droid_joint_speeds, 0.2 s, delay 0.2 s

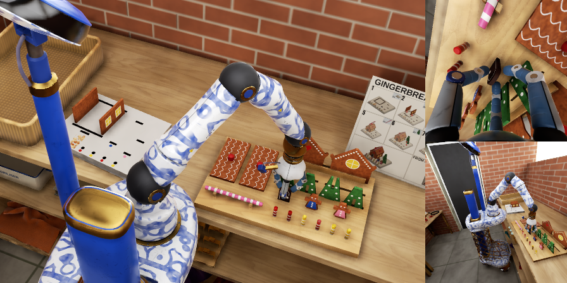R joints 42 39 -1 108 2 33 -46, 390 -301 868, 0 1 -100, 100 2 0, 30, tips 0 -23 147, 20 12 147, -20 12 147. Torso joints 576. Base. Camera -738 -435 2216, 66 22 -72, 35 -94 3

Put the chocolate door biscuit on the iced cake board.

[0.00, 0.00, 0.00, 0.00, 0.00, 0.00, 0.00, 0.87, 0.000, 0.012, 0.000, -0.003, -0.005, 0.000, 0.006, -0.003, 0.000, 0.000, 0.000, 0.000, 0.00]
